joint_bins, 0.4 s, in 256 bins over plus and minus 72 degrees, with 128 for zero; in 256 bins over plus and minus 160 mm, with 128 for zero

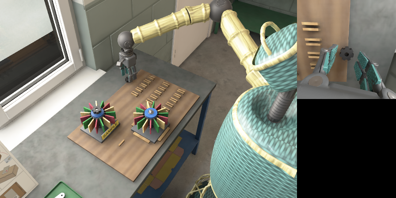R joints 112 36 62 93 -73 -75 -26, 807 -160 57, 0 0 -100, 97 -23 0, 57. Torso joints 446. Camera 59 681 1046, 40 -56 -73, -81 -59 0

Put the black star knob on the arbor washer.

127 127 127 128 127 130 130 130 128
